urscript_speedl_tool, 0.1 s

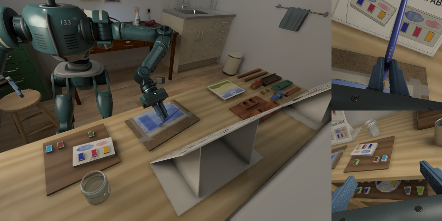R -565 388 442, 72 38 -57, -66 14 -74, 110. L 30 450 474, 52 57 -64, -77 -1 -64, 11. Base. Camera 531, 5 65 76, 100 -7 0

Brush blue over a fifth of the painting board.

speedl(in_tool([0.000, 0.000, 0.000, 0.00, 0.00, 0.00]), a=5) # right
rq_move(0) # right
speedl(in_tool([-0.072, 0.002, -0.097, 0.00, 0.00, 0.00]), a=5) # left
rq_move(255) # left
set_base([0.000, 0.000, 0.00])
